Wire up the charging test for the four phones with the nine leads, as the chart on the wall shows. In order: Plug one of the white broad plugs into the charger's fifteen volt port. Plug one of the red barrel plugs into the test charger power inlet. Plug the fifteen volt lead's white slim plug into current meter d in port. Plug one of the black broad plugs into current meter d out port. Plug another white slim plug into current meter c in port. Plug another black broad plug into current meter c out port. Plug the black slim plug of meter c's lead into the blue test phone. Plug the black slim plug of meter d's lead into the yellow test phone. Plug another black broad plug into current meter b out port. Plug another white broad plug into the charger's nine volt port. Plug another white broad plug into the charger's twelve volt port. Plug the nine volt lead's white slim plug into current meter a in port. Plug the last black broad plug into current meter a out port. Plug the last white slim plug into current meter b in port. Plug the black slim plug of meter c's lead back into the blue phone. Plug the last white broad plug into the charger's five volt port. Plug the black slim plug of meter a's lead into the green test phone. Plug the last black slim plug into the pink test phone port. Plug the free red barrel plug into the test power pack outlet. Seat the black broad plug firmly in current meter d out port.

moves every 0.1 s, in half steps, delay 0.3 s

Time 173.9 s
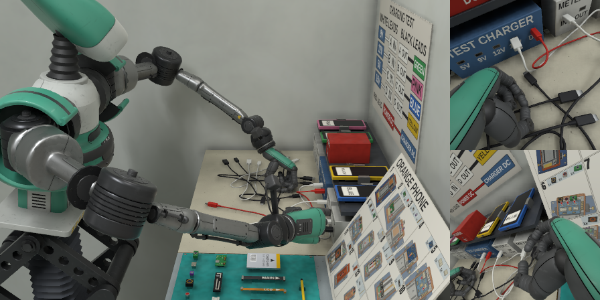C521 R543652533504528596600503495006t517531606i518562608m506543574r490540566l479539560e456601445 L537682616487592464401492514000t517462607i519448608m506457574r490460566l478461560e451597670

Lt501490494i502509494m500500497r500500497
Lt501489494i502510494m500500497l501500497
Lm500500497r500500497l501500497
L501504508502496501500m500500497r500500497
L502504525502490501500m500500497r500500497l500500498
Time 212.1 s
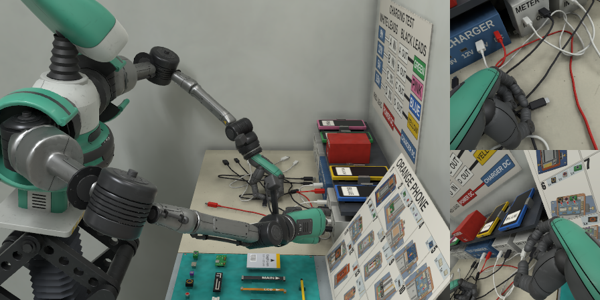C521 R543652533504528596600503495006t517531606i518562608m506543574r490540566l479539560e456601445 L525681602486594468402491518000t517464606i519448608m506457574r490460566l478461559e450597671

Li503514490m500500497
Lt502483490i503515489m500500497r500500497l500500498
Lt503482489i504516488m500500497r500500497l500499498
hold
Lt503481488i504517487m500500497r499499498l500499498
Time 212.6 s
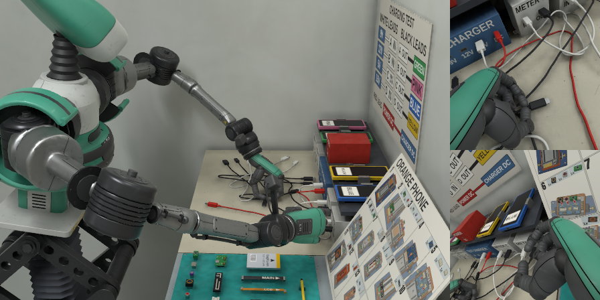C521 R543652533504528596600503495006t517531606i518562608m506543574r490540566l479539560e456601445 L525681602486594468402491518000t517463607i519448608m507457569r491460561l480461555e450598671

hold
L497492500t503480487i504518486m500499498r499499498l500499499
L493486502
L492480501t503479486i504519485m500499498r500499499l500499499e489490507
L493482499e495490503
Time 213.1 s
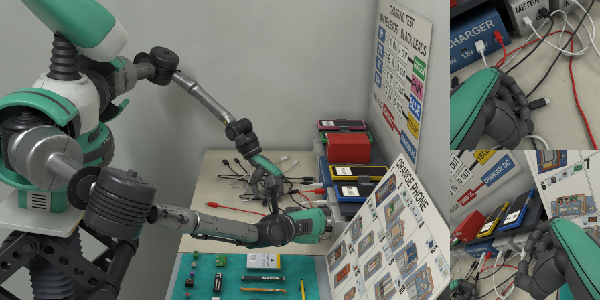C521 R543652533504528596600503495006t517531606i518562608m506543574r490540566l479539560e456601445 L525681602486594468402491518000t517463607i519448608m507456565r490459558l479460553e450598671

L496488499
Lt503478485r500499499l500499499
hold
hold
R499486470494498482500 L500464497500496500500
